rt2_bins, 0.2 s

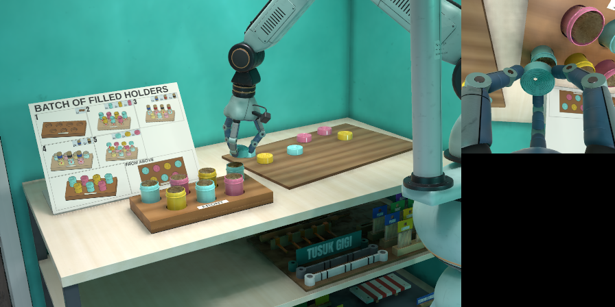R 473 328 121, 12 8 -99, 28 95 11, 44, tips 0 -31 146, 26 15 146, -25 15 146. Base. Camera -816 958 602, 86 -40 -33, -44 -90 -5

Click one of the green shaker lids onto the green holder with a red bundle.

0 128 138 123 128 128 128 204 128 128 128 128 128 128 128 128 128 128 128 128
